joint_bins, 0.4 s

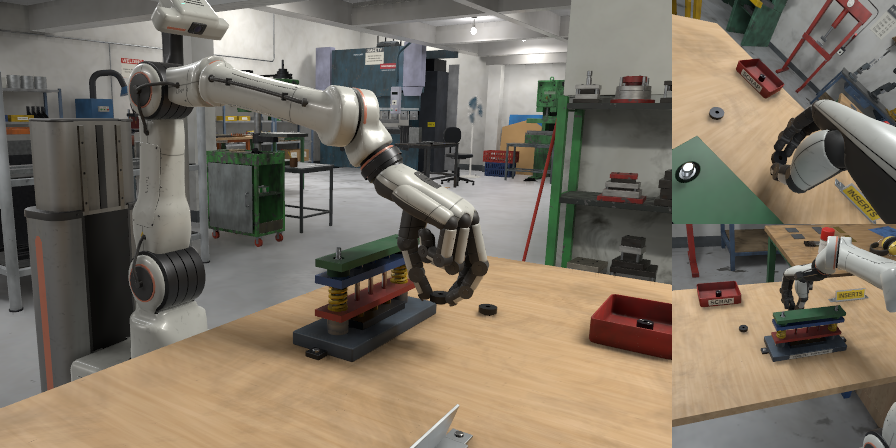R joints 5 -5 106 1 47 -32, 619 10 946, 5 1 -100, 99 14 5, 21, tips 22 44 176, 33 86 177, 9 87 178, -14 57 86, -30 57 77. Torso joints 296. Base. Camera 905 -801 1202, -49 85 -19, 86 50 1

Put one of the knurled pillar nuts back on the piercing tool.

148 103 118 123 174 99 12 128 128 128 128 128 128 128 128 128 127 128 125 128 129 126 128 128 128 128
